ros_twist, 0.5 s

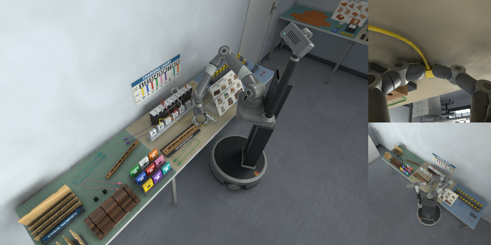R 427 107 7, -24 34 -91, -91 -41 9, 9, tips 0 -19 158, 30 121 160, 0 14 161, -30 125 157. Base. Camera 295 1301 1442, 15 -63 -76, -97 -23 0

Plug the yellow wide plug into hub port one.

twist: {linear: {x: 0.000, y: 0.000, z: 0.000}, angular: {x: 0.00, y: 0.00, z: 0.00}}
gripper: {position: 0.000}
thumb: {thumb_x: 0.000, thumb_y: 0.024, thumb_z: -0.016}
index: {index_x: 0.000, index_y: -0.027, index_z: 0.022}
middle: {middle_x: 0.000, middle_y: -0.036, middle_z: -0.028}
ring: {ring_x: 0.000, ring_y: -0.025, ring_z: 0.019}
cmd_vel: {linear: {x: 0.000, y: 0.000}, angular: {z: 0.000}}
